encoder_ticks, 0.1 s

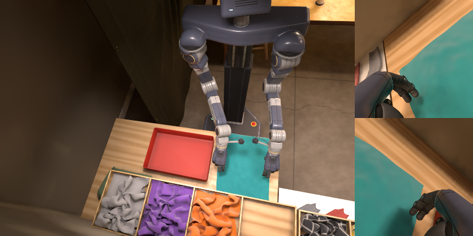R joints -74 14 51 77 -30 -52 32, 478 -12 47, 2 0 -100, 100 0 2, 60, tips 15 9 124, 24 84 125, 7 84 125, -10 40 66, -21 39 59. L joints 22 -3 -14 90 6 -49 -11, 461 231 45, 2 0 -100, -100 -1 -2, 60, tips 15 -10 125, 24 -85 125, 6 -84 125, -10 -40 66, -22 -39 59. Torso joints 706. Base. Camera 860 39 1436, -40 -24 -88, -22 96 -16
1210,2210,2627,2923,1704,1456,2410,60,15,9,124,24,84,125,7,84,125,-10,40,66,-21,39,59,2302,2010,1890,3069,2116,1496,1925,60,15,-10,125,24,-85,125,6,-84,125,-10,-40,66,-22,-39,59,706,0,0,2048

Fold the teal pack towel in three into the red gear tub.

1212,2206,2626,2923,1715,1464,2399,60,15,9,124,24,84,125,7,85,125,-10,40,66,-21,39,59,2302,2010,1890,3068,2116,1496,1925,59,15,-10,125,24,-85,126,6,-84,125,-10,-40,66,-22,-39,59,706,0,0,2048
